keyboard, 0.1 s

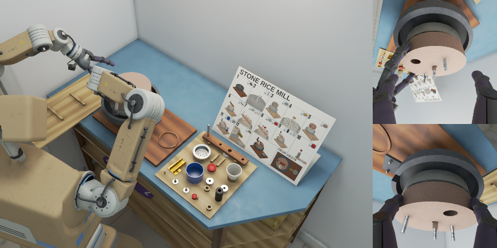R -238 1053 1006, 9 88 47, -99 3 13, 120, tips 0 -65 148, 0 71 147. L -305 984 1077, 67 74 -1, 0 1 100, 126, tips 0 75 146, 0 -74 146. Base. Camera 1229, 0 77 64, 100 0 0

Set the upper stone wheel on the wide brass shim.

R> a2 e2 x15
